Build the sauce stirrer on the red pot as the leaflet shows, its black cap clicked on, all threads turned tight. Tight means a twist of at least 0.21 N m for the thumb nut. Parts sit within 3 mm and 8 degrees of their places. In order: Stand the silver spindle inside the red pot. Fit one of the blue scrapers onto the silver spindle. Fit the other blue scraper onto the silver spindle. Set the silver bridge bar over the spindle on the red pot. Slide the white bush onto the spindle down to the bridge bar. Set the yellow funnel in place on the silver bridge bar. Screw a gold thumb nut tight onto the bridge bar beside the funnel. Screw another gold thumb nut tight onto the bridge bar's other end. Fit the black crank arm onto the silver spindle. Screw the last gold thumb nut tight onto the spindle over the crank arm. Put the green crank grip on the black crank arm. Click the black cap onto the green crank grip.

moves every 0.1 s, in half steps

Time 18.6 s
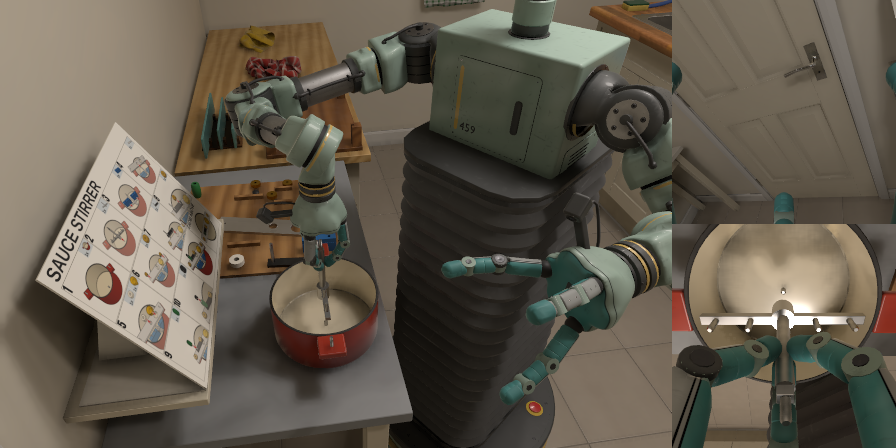C538 R490651417499600500538500593005t500489645i509506646m491505646e458604478 L539598333408507462462493592142t500582647i571459647m429459647e643644358

R500530502
R500536504
R502542504
R500544504
R500546504
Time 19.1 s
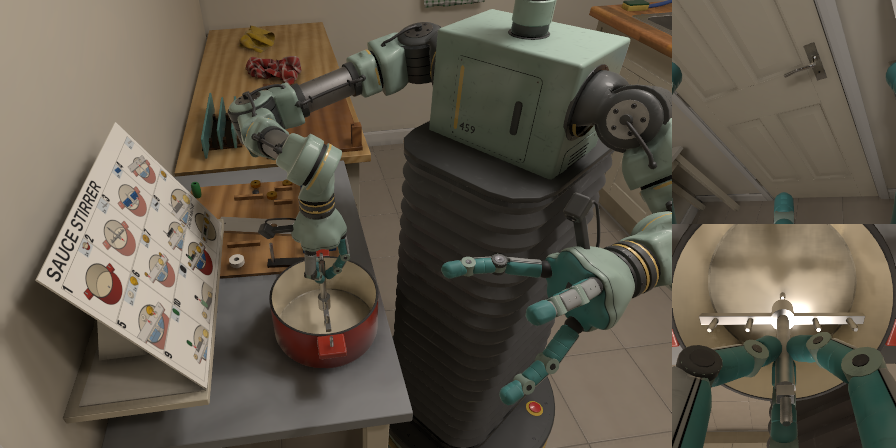C538 R490659417500600501538499592005t500489645i509506646m490505646e459610479 L539598333408507462462493592142t500582647i571459647m429459647e643644358

R500542502
R500528502
R500512502
hold
hold
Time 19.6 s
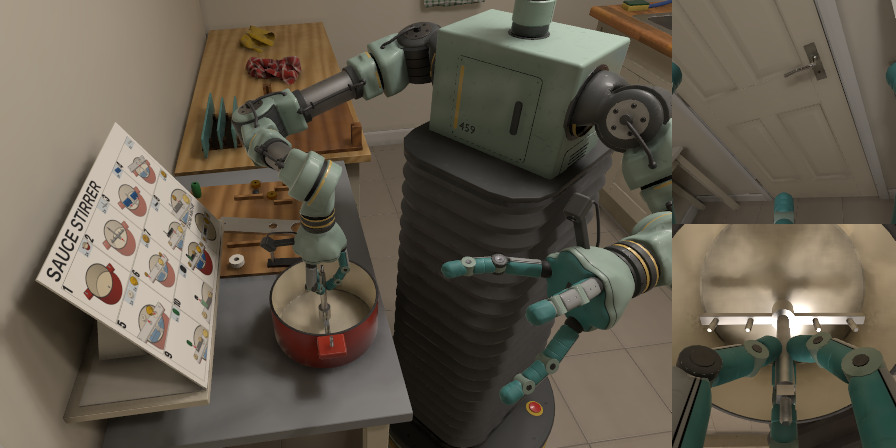C538 R490666417500600501538499592005t500489645i509506646m490505646e460614479 L539598333408507462462493592142t500582647i571459647m429459647e643644358

hold
R502498504
R502502504500502500500
R502506504
R502508504
R500510502
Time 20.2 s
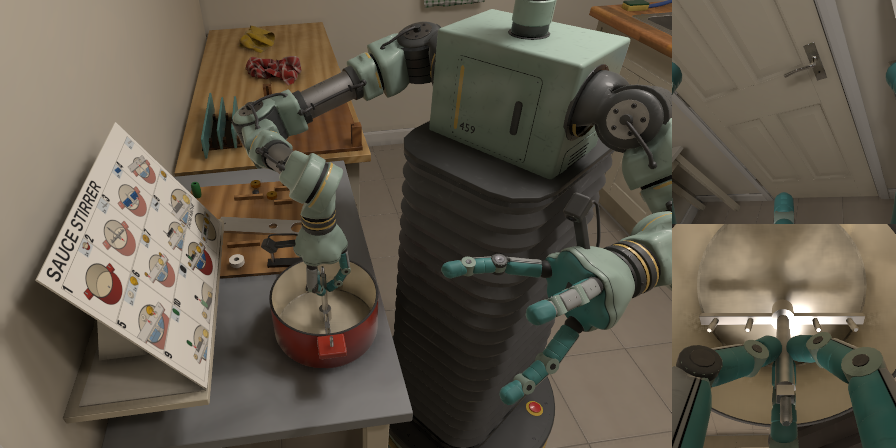C538 R490668417500600501539499592005t500489645i509506646m490505646e460615479 L539598333408507462462493592142t500582647i571459647m429459647e643644358

R500510502
R500510502
R500508502
R500508502
R500510502
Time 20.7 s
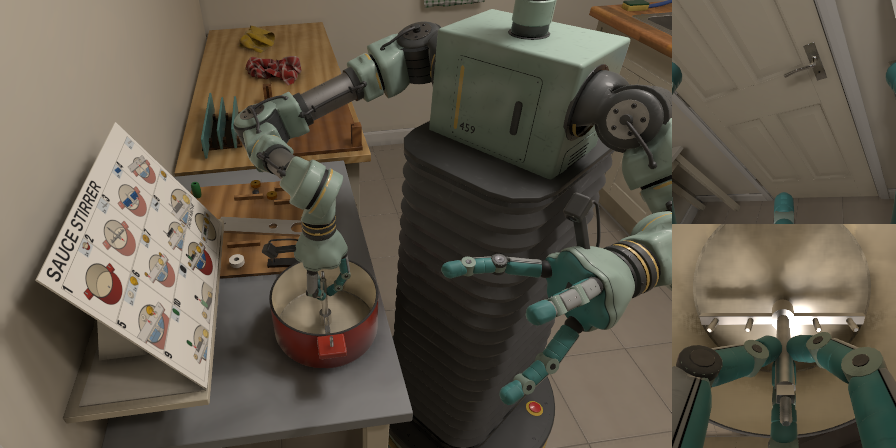C538 R490671417500600501539499592005t500489645i509506646m490505646e460616480 L539598333408507462462493592142t500582647i571459647m429459647e643644358

R502510504
R500510504e500498498
R500506504e500496498
Re500494496
hold
